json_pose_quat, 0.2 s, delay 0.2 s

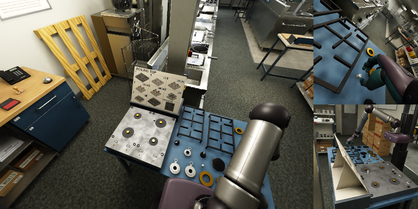R 541 -260 58, 0 0 -100, 100 1 0, 25, tips 15 27 124, 24 67 125, 6 67 125, -10 40 66, -21 40 59. Base. Camera 16 180 887, 62 23 -75, 35 -94 0
{"arm": {"position": [0.541, -0.260, 0.058], "rotation": [0.001, 0.703, 0.711, 0.002], "gripper": 0.025, "thumb": [0.015, 0.027, 0.124], "index": [0.024, 0.067, 0.125], "middle": [0.006, 0.067, 0.125], "ring": [-0.010, 0.040, 0.066], "little": [-0.021, 0.040, 0.059]}, "base": [0.000, 0.000, 0.000]}

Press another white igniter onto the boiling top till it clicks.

{"arm": {"position": [0.541, -0.260, 0.051], "middle": [0.006, 0.066, 0.125], "ring": [-0.010, 0.041, 0.065]}}
